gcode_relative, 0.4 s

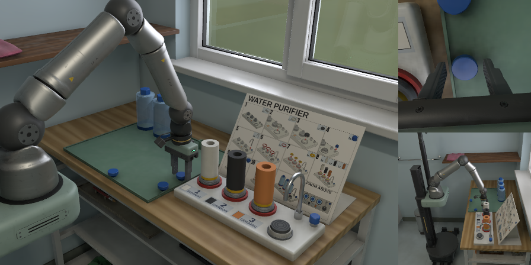R 536 -35 31, 1 0 -100, -1 100 0, 50. Base. Camera -341 -938 765, 66 62 -42, 69 -72 2

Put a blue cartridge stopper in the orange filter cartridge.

G91 G1 X0.1 Y-0.1 Z-0.3 A0.0 B0.0 C0.0 S30.6
